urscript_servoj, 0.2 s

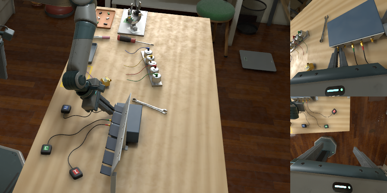R joints 122 55 -94 124 -63 98 -110, 446 -274 390, 0 0 -100, 0 -100 0, 128. L joints 91 12 -125 93 -121 81 -82, 682 143 35, 42 43 -80, 18 -90 -40, 7. Torso joints 734. Camera 1086 -1056 1136, -17 76 -63, 96 27 8
servoj([2.1241, 0.9672, -1.6403, 2.1720, -1.0940, 1.7094, -1.9140]) # right
rq_move(0) # right
servoj([1.5872, 0.2053, -2.1867, 1.6253, -2.1031, 1.4092, -1.4315]) # left
rq_move(240) # left
set_torso([0.734])

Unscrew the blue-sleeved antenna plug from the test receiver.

servoj([2.1237, 0.9678, -1.6405, 2.1711, -1.0944, 1.7097, -1.9153]) # right
servoj([1.5660, 0.4465, -2.1010, 1.8036, -2.2921, 1.1476, -1.2849]) # left
rq_move(254) # left
